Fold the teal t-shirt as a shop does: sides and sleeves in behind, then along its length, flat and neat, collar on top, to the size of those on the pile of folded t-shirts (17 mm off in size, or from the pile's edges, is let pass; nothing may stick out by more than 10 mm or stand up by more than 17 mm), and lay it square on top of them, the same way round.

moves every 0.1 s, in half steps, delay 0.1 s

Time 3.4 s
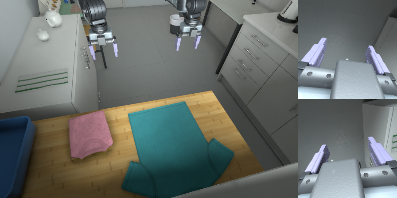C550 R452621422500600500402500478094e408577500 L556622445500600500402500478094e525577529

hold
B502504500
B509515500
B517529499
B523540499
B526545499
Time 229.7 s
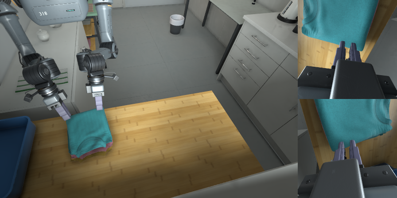C550 R414655356528591471532462413014e352642434 L447656369498591459468538587013e447643467

R503500495503500503503 L503500495506500501504
R504498491505500503500 L505498489508500502500
R505496487507500504507 L507496485508500502508
R506498483511500505500 L506498483510500502500
R508498481513500505505 L506496481512500503504
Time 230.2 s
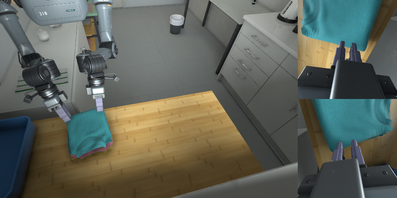C550 R415655354525593474532467411021e354640431 L448655367497593464468533589021e447640464

R509496479513502505500 L509496477513500505500
R507498477513502505503 L511496478515500505504
R507498477513500505500 L509498477516500503500
R506498481513500507503 L507498479514500503503
R505498485511500506500 L508498483511500505500
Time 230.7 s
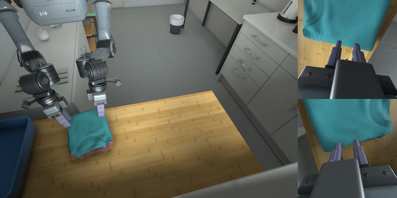C550 R417655348520597487533480408029e360631424 L450655361493597477467519592029e446631454

R505500489509500504500 L507498487509500504500
R504500491508500502500 L504500491506500501500
R502500492504500501500 L502500492504500501500
R501500496502500500500
hold
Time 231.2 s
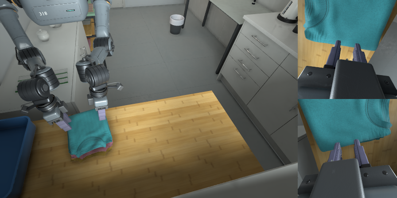C550 R418654345517598495534489406032e364624420 L452654357490598485467511594032e445624448

hold
hold
R500504500502500500500 L500504500502500500500
R500506500503500503500 L500506500504500501500
R500508500505500503500 L500508498506500501500
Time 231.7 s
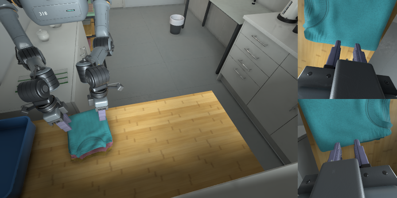C550 R418655345516599496534491406032e365623420 L452655357490599486466510594032e445624447

R500512500506500501500 L500512500508500502500
R500516500506500501500 L500516500507500504500
R500520500507500504500 L500520500507500504500
R500522500505500503500 L500522500506500501500
R500522500504500501500 L500524500504500501500
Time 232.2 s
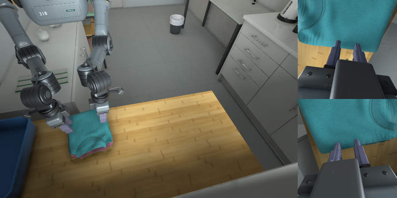C550 R419659345514599502534497406032e366620418 L452659357488599493466503594032e444621445

R500524500 L500524502
R500522500 L500522500
R500518500 L500518500e495496497
R500516500 L500516500
R500514500502500500500 L500512500
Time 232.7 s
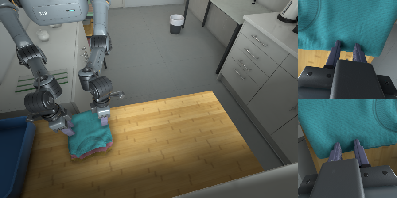C550 R419665345514599503534498406032e367620419 L452665357487599494466501594032e443620445

R500510502 L500510500
R500506500
hold
R498504502
hold
hold
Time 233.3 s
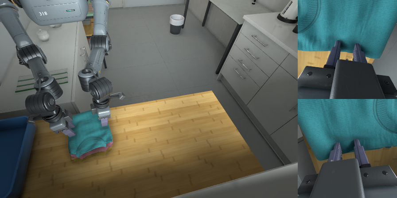C550 R419666345514599504534499406032e368620419 L452666357487599494466501594031e442620445

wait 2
R498498502 L500500502
R500492502 L500492502
R500486500498500500500 L500486502
R500480500 L500480500
R498476500496500499500 L500476498498500500500
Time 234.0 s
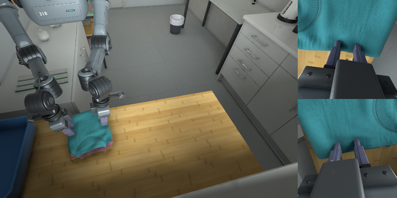C550 R419664345514599504534499406032e367620419 L452664357487599494466501594032e443620445

R501472496496500499500 L500472498496500499500
R501474496496500499500 L501472496494500499500
R504474493494500499500 L504476493493500496500
R504480491495500497500 L504480491495500497500
R503484488495500497500 L505484489494500499500
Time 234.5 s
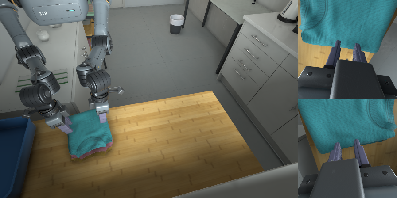C550 R419657344515599500534495406032e366620418 L452657356489599490466506594032e444621445

R503488488494500499500 L505488489494500499500
R504490493494500499500 L502492492494500499500
R503496497e502494498 L501496496
Re503494497
hold
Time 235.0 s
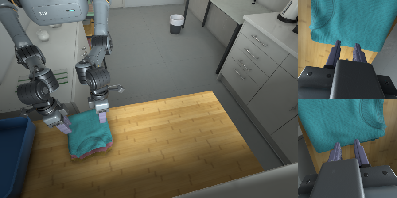C550 R420654342517598495534490406032e367620418 L453654354490598485466511594032e444620445

hold
R501500496 L501500496
R502500490498500500495 L505500489498500498495
R506500483496500499500 L506500481
R509502477496500499489 L509502477496500499489
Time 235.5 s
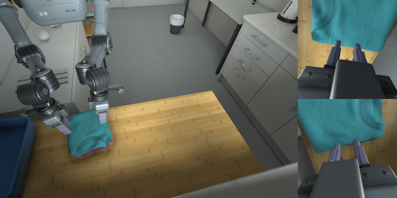C550 R420654341517598495534489407032e367619417 L453654353491598485466511594032e444619444

R512502472497500497500 L510502472494500499500
R513502470495500497484 L511502468494500499484
R510502472494500499500 L511502470496500499500
R510502475496500499500 L510502475497500497500
R508500481496500499500 L506500481497500497500
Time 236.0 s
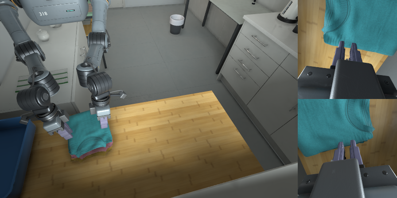C550 R423655333518598491534485407016e370612415 L456655345491598481467515593016e442613440

R505500489 L503500486496500499500
hold
R500502498 L502502498500500500497
L500502500500500500497
L500500500
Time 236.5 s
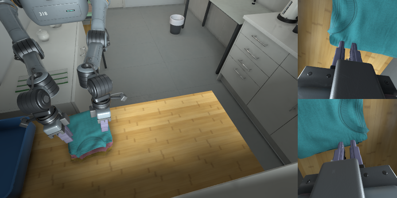C550 R424655330518598489534483407016e371609414 L457655342492598479467517593016e442610439

hold
hold
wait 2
R503500495498500498500 L503500495498500500500
R505500489497500497497 L505500487496500499500
R506500483494500499500 L506500483496500499500
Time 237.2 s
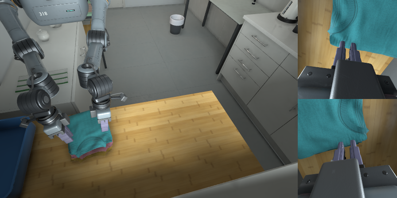C550 R424655330519597488534482407016e371609414 L458655342493597478467518593013e442610439

R506500481494500499500 L506500481495500497500
R507500479494500499500 L506500481495498497500
R507502479493500496500 L507502479494500499500
R507502479493500496500 L507504479492500498500
R506506481494500499500 L506506481493500496500
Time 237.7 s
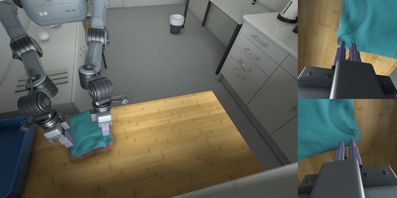C550 R426655325521596483533477409013e372605412 L459655336494596474467523592013e443606437

R506508483494502499500 L504508482495500497500
R505510485494500499500 L503510484494500499500
R505512489497500497500 L503512488
R504516493497500497500 L502516492498500500500
R501518494498500500500 L501516494e500490498
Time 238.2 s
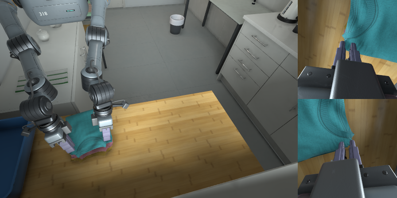C550 R428658320523595478533472410013e372602410 L460658332496595469467528590013e443603436

R502518498 L500518498498500500500e501494496
R500514498 L500516498e500496498
R500514500 L502516500e505498497
R500514500 L502514500e504500499
R500514500 L500512500e502502500
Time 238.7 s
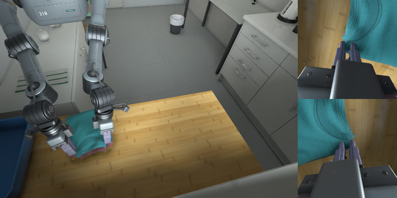C550 R428662319523595478532471410013e371600409 L461662331496595468468529590013e444602435

R500512500 L500512500e505498497
R500512500 L500512500e504498499
Le502500500
hold
hold
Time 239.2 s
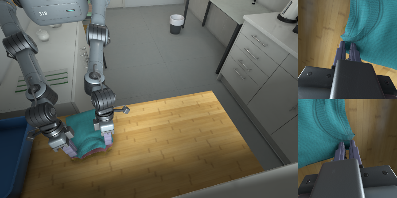C550 R428665319523595477533471410013e371599409 L461665331496595468467529590013e444601435

hold
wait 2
R500496502 L500498502
R500490502 L500490502
R500484502498500500500 L500484502
R500476500496500499500 L500476500498500498500
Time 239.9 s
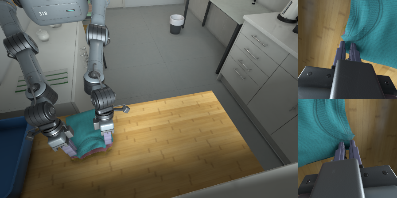C550 R428663319523595477532471410013e371600409 L461663331496595468467529590013e444602435

R500470502496500499500 L500470500495500497500
R500466502497500497503 L498468502494500499503
R497466503495500497500 L499468504494500499500
R495468505493500496505e504530519 L501468506492500498505
R492474508493498494500 L501472513492502500500
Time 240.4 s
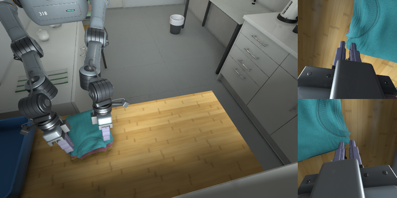C550 R427654320525593473532466412013e372607413 L461655332498593463468534588015e441607437

R492478510493498494506 L501476515492502500500
R492482508495500495500 L499482512492502500500
R494486507495500495500 L498488508494500501500
L501494504
L500498502498500500503
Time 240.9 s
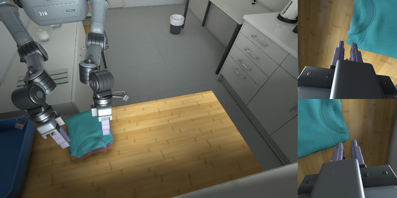C550 R425649322530590468531459414020e371615418 L461649335497590457469540586018e439615442

hold
R500500500 L500500500
hold
hold
hold
R497496505500500500505 L499496506500500500504
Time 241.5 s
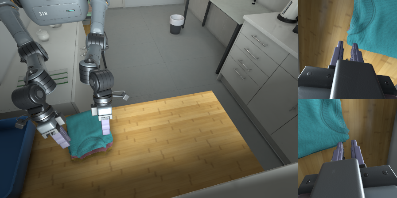C550 R426649322530590468531459414020e371616418 L461649335498590456469541586021e439616442

R493492513498498500514 L497494514498502502513
R489490520498498498500 L495490521
R486488526497500497526 L494488529496500499512
R483484529497500497500 L495482534494500499500
R482482533497498497524 L492482537496502501509
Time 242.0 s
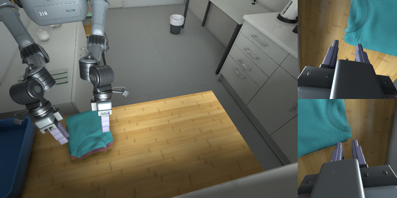C550 R423647326532589467531457415031e369621421 L460647339497589454469543585046e438621445

R485482531497498495500 L491482533496502501500
R486484528497500495505 L494486529496500501505
R489488522498500498500 L495490523496500501500
R493492515498498500500 L496492518
R496494507 L498494508
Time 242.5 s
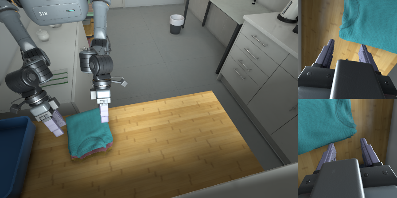C550 R419643334535587464530454417060e365630426 L458643348496586450470547583059e439630452

R500498502500500500500
hold
hold
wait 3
L502500500
hold
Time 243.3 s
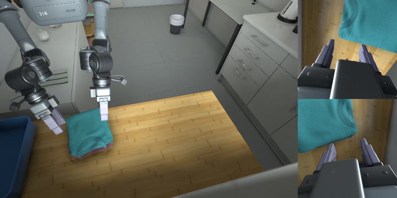C550 R419642335535587464530453417060e364631427 L458642349496586450470547583059e440630453

hold
hold
R505508495502502502489
R510516490505502505474
R513520487507502506500
R516522485508502508462
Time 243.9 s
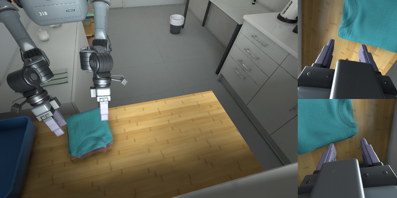C550 R420644334533588465530455416058e365629425 L458642349496586450470547583059e440631453

R516526485508502508500
R518528482508502508486
R519530478510502510500
R520528476510502510500
R518528473508502508500
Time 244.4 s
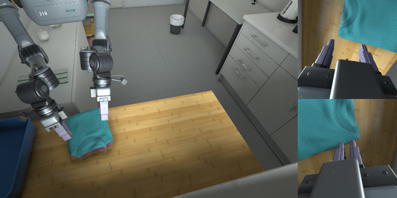C550 R425651329525593473532466412015e369619420 L458642349496586450470547583059e440631453

R515530477507502508500
R509530486
R506528493502500502500
R502526498
R500520498
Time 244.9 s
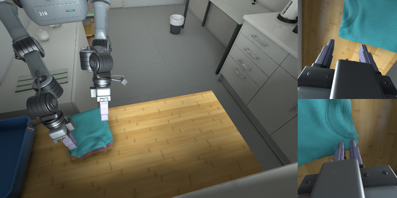C550 R428659324519596478533473410015e373606413 L458642349496586450470547583059e440631453

R500516500
R500514500
R500512500
R500510498500500500497
R498504498
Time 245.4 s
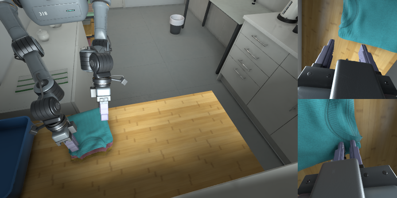C550 R428664324519596478533473410015e373606413 L458642349496586450470547583059e440631453

R496502499
R494502499
R492500498
R493500496
R493502496
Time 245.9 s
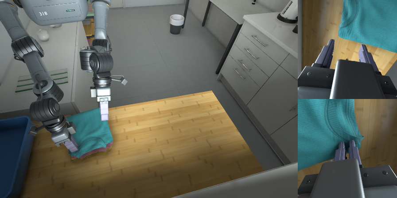C550 R427664324519596478533473410012e372607413 L458642349496586450470547583059e440631453

R494502499
R496500499
R496496499e504496501
R498490500
R500484500498500498500
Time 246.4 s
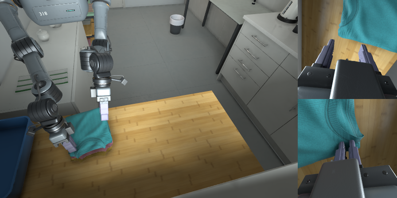C550 R426664323519596478533473410012e372607413 L458642349496586450470547583059e440631453

R500478500
R500474500497500497500
R500470498495500495503
R498470500495498495500
R498470500493498494506
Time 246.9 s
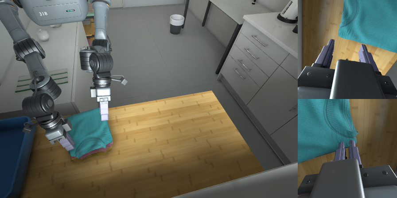C550 R426658323522594475532469410012e372610415 L458642349496586450470547583059e440631453

R498470498492498492500
R499476496492498492500
R499480496493498492500
R498484498495498495500
hold
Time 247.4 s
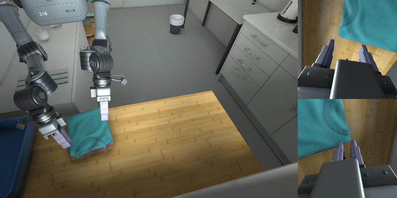C550 R426651322529591469531461413018e371615418 L458642349496586450470547583059e440631453

R500498500500500500503
hold
hold
hold
hold
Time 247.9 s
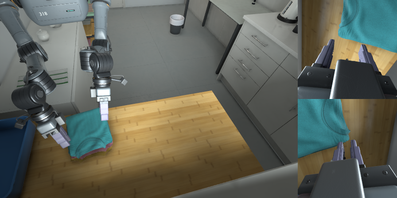C550 R425649322530590469531460414018e371616418 L458642349496586450470547583059e440631453

hold
hold
R497496505498500498504
R493492513498500498514
R489490520498500498500
R489486524497500497511
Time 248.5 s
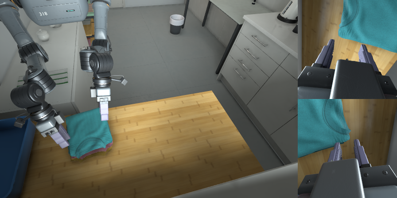C550 R425648324530590468531459414035e370618419 L458642349496586450470547583059e440631453

R485484530497498497500
R482482533497498497510
R483482531497498497500
R486486528497500495505
R489488520497500497500
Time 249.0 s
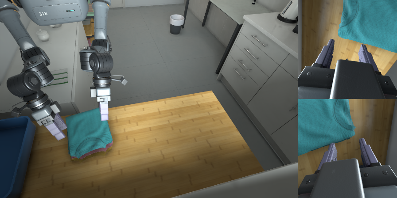C550 R421644332533588465531455416056e366627425 L458642349496586450470547583059e440631453

R493492515
R498494508
R500498502500500498500
hold
hold
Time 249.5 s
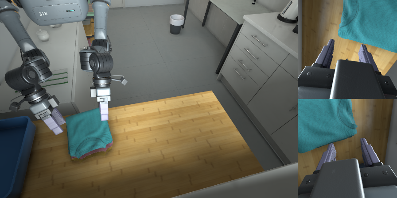C550 R419642335535586464530453417061e364631427 L458642349496586450470547583059e440631453

R497494505498500500503 L501494506498500500503
R492488510496500499507 L501488513496500499508
R489484514494500499500 L500484518495500497500
R488482516494500499512 L500480520495500497513
R485478519494500499500 L499478524493500496500
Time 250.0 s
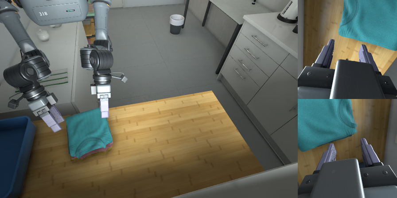C550 R417639337536585461529450418061e362633428 L458640352497585448470549582065e441633455

R485474523492500498507 L500476529493500496506
R479474528490500498500 L500474535491500496500
R478474534488500497505 L499472541491500496505
R475472540488500497500 L497472549489500495500e536522532
R472472543489502495504e452522506 L497472553489500495504e539522537
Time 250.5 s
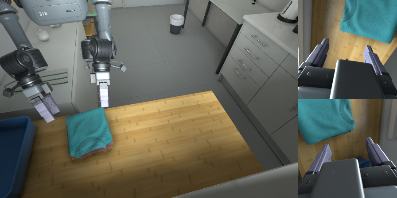C550 R412632344537581454528443423084e354639430 L458632360501581441472557577083e447639462

R470474545489502495500 L498476555489498495500e540522544
R469478546488500497503 L498478557489498495503e541522546
R471480547488500497500 L496480556489500495500e542520544
R472482545488500497500 L497482553489500495500e540516544
R475484540490500498500 L497484549491500496500e538510541
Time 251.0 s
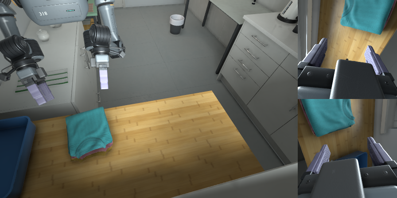C550 R404626357539573445525433430091e339645432 L457626376505573432474567570090e458645474

R478488536493500496503 L498488545493500496503e535508538
R481490533493500496500 L498490538495500497500e530506533
R481492529492500498500 L499492533495500497500
R485494523494502499500 L498494528495500497500
R487496520496500499500 L497496524496500499500
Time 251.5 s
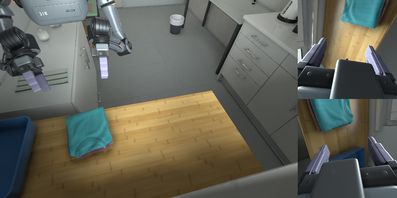C550 R398622367541567438523427436094e325647433 L457622388508568427477573565093e467647484

R493498513 L499498514498500500500
R499500504
hold
hold
L495510495504498501491
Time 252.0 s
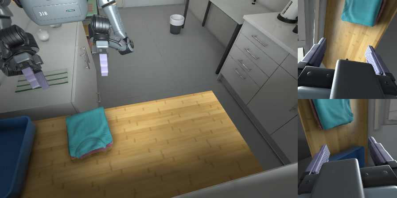C550 R396622370541566437523426437094e321647434 L456622391508566425477574563093e469647487

L490518490506498501480
L487524485508498502500
L483526484508498502467
L481528484510498502500
L480530481512500503475
